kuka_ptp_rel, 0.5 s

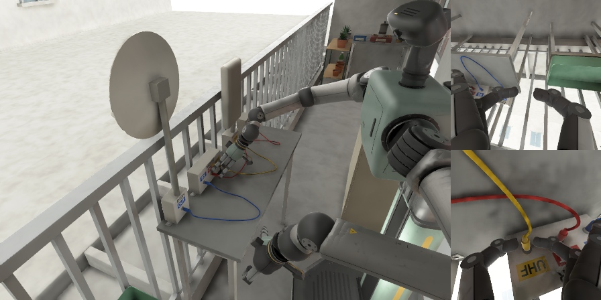R joints 56 41 -70 89 -49 -37 37, 670 -183 40, 53 13 -84, 17 95 25, 21, tips 0 -20 128, 23 103 129, 0 18 131, -23 103 129. L joints 108 100 -114 125 -56 0 5, 443 400 169, 43 -29 -86, 34 93 -14, 22, tips 0 21 129, 23 -101 131, 0 -19 131, -23 -103 129. Torso joints 758. Base. Camera 386 882 866, 21 -81 -55, -97 -23 -3

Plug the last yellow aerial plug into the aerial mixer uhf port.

R: PTP_REL {A1 -0.63, A2 -0.23, A3 -0.44, A4 -0.99, A5 1.62, A6 0.26, A7 -1.28}
R: GRIP(10.7)
R: SET_thumb({thumb_x 0.0, thumb_y 4.9, thumb_z 0.9})
R: SET_middle({middle_x 0.0, middle_y -5.6, middle_z 0.2})
L: GRIP(22.4)
